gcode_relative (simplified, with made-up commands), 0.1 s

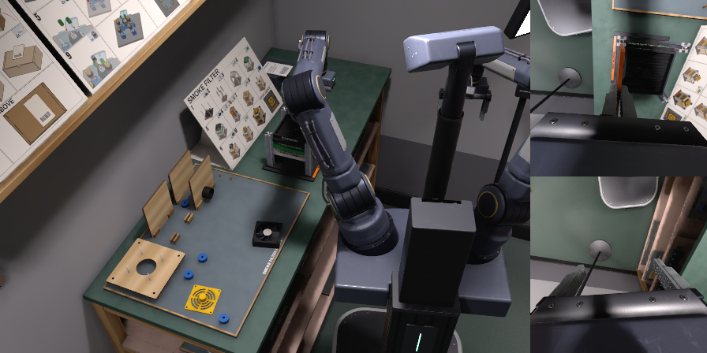R 362 -105 274, 0 0 -100, 0 100 0, 110. L 406 328 256, 0 0 -100, 26 97 0, 5. Base. Camera -1021 200 1345, 70 15 -70, 15 -99 -7

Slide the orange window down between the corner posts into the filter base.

T2 G91 G1 X0.0 Y-0.2 Z-15.2 A0.0 B0.0 C0.0 S0.0
